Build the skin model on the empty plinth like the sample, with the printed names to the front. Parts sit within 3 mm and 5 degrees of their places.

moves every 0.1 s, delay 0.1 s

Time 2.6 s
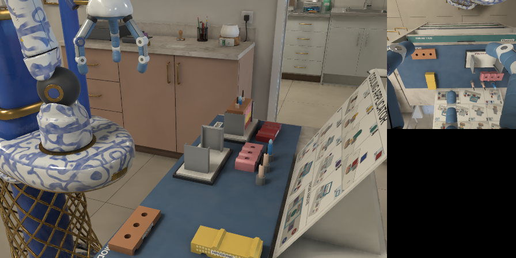C524 R460536430498600499582502557108t500435647i552530647m447530647e393482475

R552501535500516499500t500508500i490494500m510494500
R552501536501516499500t500508500i496498500m504498500
R552501536501516499500t500508500i496498500m504498500
R552501535501516499500t500508500
R552500535500516499500t500499500i496498500m504498500
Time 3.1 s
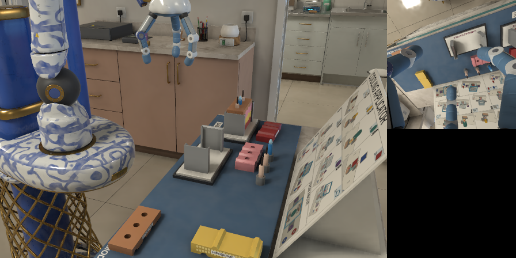C524 R489536449498600499595502530085t500447647i542525647m457525647e412481478

R552500535500516499500t500509499i484491497m517490497
R552501536501516499500t500504500i499500500m501499500
R552502536501516499500t500512499i490494498m510494498e548515516
R552502535500516499500t500499500i508504501m492504501
R551504535500516499500t500498500
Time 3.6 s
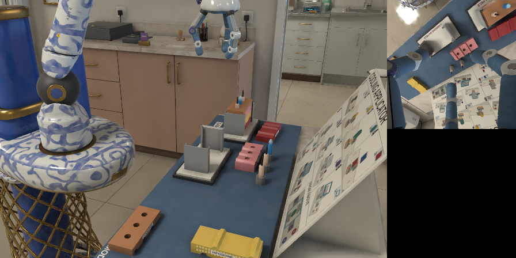C524 R517537467498600500600502500064t500457646i533519646m467519646e437486484

R550508533500516499500
R548514531500515499500
R545521530500514500500
R541528527500512500500m499501500
R537534524500511499500
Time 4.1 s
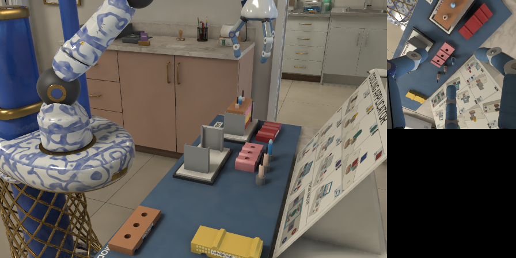C524 R543545484497600499596502472077t500453646i541523647m460523647e465503490

R531539521501510499500
R525543517501508499500
R520546513500506499500
R514547509500504499500
R509548506500503499500
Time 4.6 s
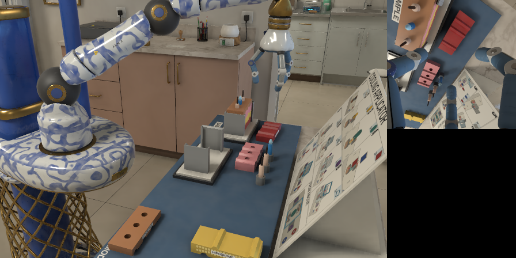C524 R558568493498600499591502458078t500453646i541523647m459524647e479520493

R505548504500502499500
R502547502e499502512
R501544500
R500533499
R499521500
